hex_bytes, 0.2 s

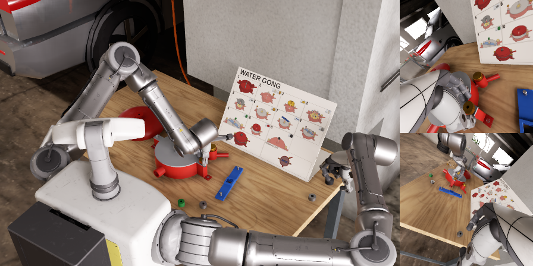R 380 1099 1114, -1 100 0, -58 0 81, 24, tips 15 23 122, 17 78 124, 7 47 80, -11 44 72. L -30 1191 1357, 1 100 -1, 26 -1 -97, 36, tips 14 -24 134, 26 -77 135, 7 -77 135, -11 -43 71. Base. Camera 1273, -2 62 78, 100 3 0

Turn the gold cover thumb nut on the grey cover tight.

800800800800800800C528008008008008008008008008008008008007F980A8098057FE638A5B800800800800800800800800800800800800800800800
